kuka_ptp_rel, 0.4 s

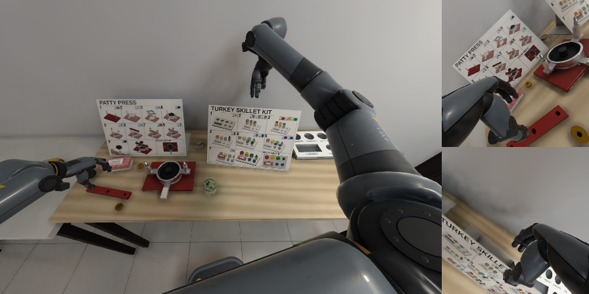R joints 72 52 -43 62 70 -101 38, 674 -332 317, -45 16 -88, 83 -29 -48, 51, tips 17 13 124, 27 80 125, 6 80 124, -13 41 66. L joints 10 83 -26 112 74 -39 3, 552 368 123, 4 1 -100, -89 45 -3, 61, tips 17 -8 123, 27 -85 124, 6 -86 124, -13 -40 67. Torso joints 790. Base. Camera 126 -21 644, 65 -18 -74, -27 -96 0

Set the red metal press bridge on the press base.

R: PTP_REL {A1 -0.10, A2 0.12, A3 0.06, A4 0.14, A5 0.04, A6 0.00, A7 0.00}
R: GRIP(50.4)
L: PTP_REL {A1 -0.33, A2 -7.31, A3 -4.45, A4 -9.07, A5 -0.04, A6 4.01, A7 -6.97}
L: GRIP(61.6)
